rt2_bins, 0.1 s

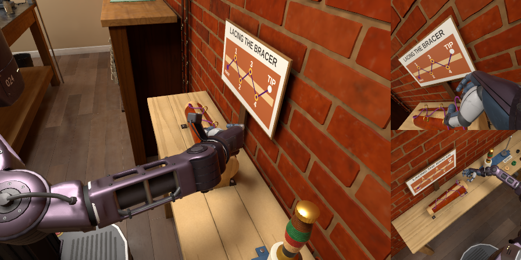R 586 -209 212, 0 93 -36, 100 -1 -1, 19, tips 14 18 91, 14 61 92, 5 37 62, -8 34 55, -18 33 50. Base. Camera 399 -661 568, 22 77 -60, 96 -27 1

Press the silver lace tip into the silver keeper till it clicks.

0 126 127 130 126 128 129 196 128 128 128 128 128 128 128 128 128 128 128 128 128 128 128 128 128 128
